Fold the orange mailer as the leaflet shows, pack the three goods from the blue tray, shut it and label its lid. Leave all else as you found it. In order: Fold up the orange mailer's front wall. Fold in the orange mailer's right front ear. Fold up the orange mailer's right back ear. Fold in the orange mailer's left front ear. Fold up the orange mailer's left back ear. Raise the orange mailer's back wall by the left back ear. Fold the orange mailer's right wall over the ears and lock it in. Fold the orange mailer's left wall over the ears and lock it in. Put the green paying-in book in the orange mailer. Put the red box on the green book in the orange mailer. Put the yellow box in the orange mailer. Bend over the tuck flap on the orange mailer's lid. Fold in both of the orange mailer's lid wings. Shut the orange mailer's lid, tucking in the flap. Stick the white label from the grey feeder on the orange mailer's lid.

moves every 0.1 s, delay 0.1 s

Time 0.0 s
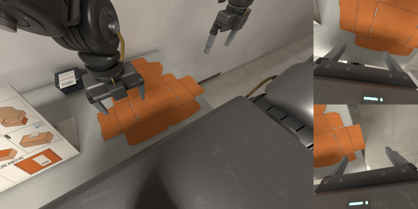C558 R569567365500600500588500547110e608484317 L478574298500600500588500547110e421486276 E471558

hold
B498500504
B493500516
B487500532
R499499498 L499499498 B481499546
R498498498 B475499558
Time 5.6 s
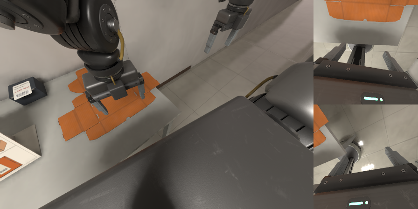C558 R569566365500600500588500547110e608485316 L478573298500600500588500547110e421487275 E471558

R499476500e499477499 L499476500e500477499
R500478500e500478500 L500478500e500478500
R500479500e500479500 L500479500e500478500
R500478500e500478500 L500478500e500478500
R500477499e500478500 L500477500e500478500
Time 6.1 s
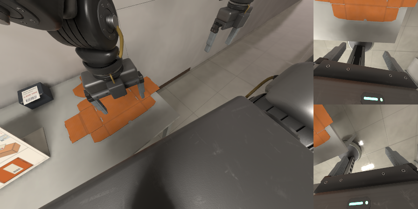C558 R569565365500600500588500547110e608485316 L478572298500600500588500547110e421486275 E471558

R500479499e500479500 L500478499e500479501
R500480500e500479501 L500480499e500479501
R500479500e500478500 L500479500e500478500
R500478500e500478500 L500479501e500478500
R500477500e500478500 L500477500e500478500
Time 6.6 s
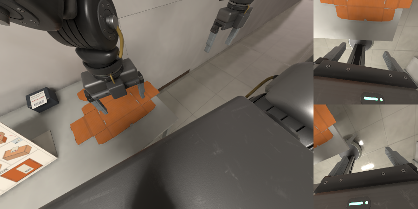C558 R569566365500600500588500547110e608485316 L478572298500600500588500547110e421486275 E471558

R500477500e500478500 L500478499e500478500
R500478500e500478500 L500478499e500478500
R500478499e500478500 L499478500e500478500
R500478500e500478500 L500478500e500478500
R500479500e500478501 L500479500e500478501
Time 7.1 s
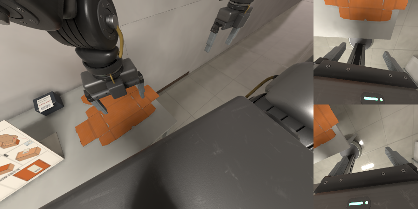C558 R569565365500600500588500547110e608485316 L478572298500600500588500547110e421486275 E471558

R500478500e500478501 L500478500e500478501
R500477499e500478500 L500477500e500478500
R499478500e500478500 L500478500e500478500
R499478500e500478500 L500478500e500478500
R500478500e500478500 L499478499e500478500
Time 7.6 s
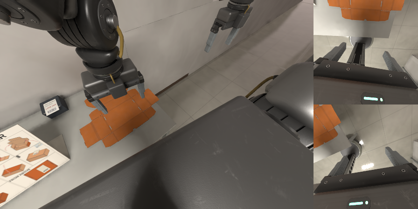C558 R569566365500600500588500547110e608485316 L478572299500600500588500547110e421486275 E471558

R500478500e500478500 L499478499e500478500
R500477500e500477500 L500477500e500477500
R500476499e500477500 L500477500e500477500
R500477499e500478500 L500477500e500478500
R500478500e500478500 L500478500e500478500
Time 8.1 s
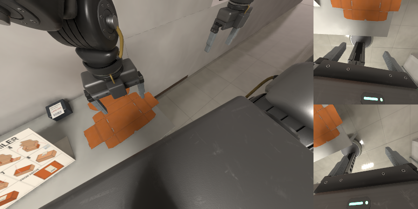C558 R569565365500600500588500547110e608485316 L478572298500600500588500547110e421486275 E471558

R500479500e500478500 L500479500e500478500
R500478500e500478500 L500478500e500478500
R500478500e500478500 L500478500e500478500
R499480500e501479501 L500480499e500480501
R500484499e502481503 L500484499e500481503
